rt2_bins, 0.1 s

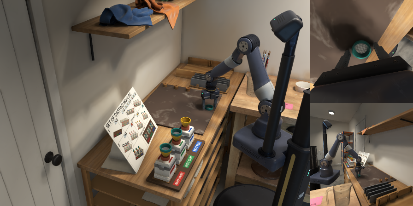R 469 61 33, 0 0 -100, -30 -95 0, 73. Base. Camera -743 1324 1050, 72 -49 -50, -57 -82 -1

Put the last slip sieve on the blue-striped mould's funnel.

0 128 128 128 128 128 128 173 128 128 128
